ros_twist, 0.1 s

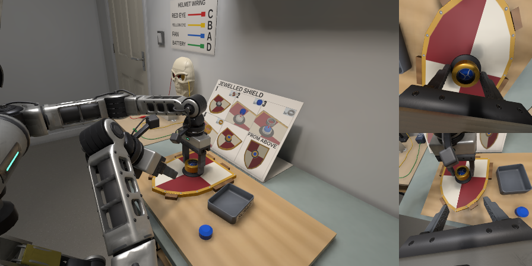R 414 -18 134, 57 40 -72, 57 -82 0, 81. L 547 72 58, 0 0 -100, -29 96 0, 70. Base. Camera 315 -498 471, 36 83 -43, 92 -39 3

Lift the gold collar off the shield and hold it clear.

right_twist: {linear: {x: 0.000, y: 0.000, z: 0.000}, angular: {x: 0.00, y: 0.00, z: 0.00}}
right_gripper: {position: 0.081}
left_twist: {linear: {x: -0.004, y: -0.009, z: -0.001}, angular: {x: 0.00, y: 0.00, z: -1.96}}
left_gripper: {position: 0.070}
cmd_vel: {linear: {x: 0.000, y: 0.000}, angular: {z: 0.00}}
